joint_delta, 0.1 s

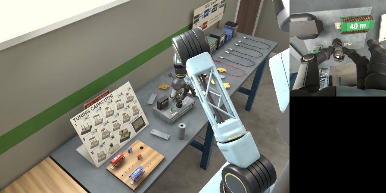R joints 11 43 -29 96 24 46 49, 662 -380 118, -1 -5 -100, -14 -99 5, 21, tips 0 -22 174, 30 94 176, 0 22 177, -30 95 176. Torso joints 551. Base. Camera -56 589 1095, 57 -53 -63, -70 -72 -3

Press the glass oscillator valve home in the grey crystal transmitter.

R501502500498500501500485t500533484i500500500m500451470r500500500 B500500500
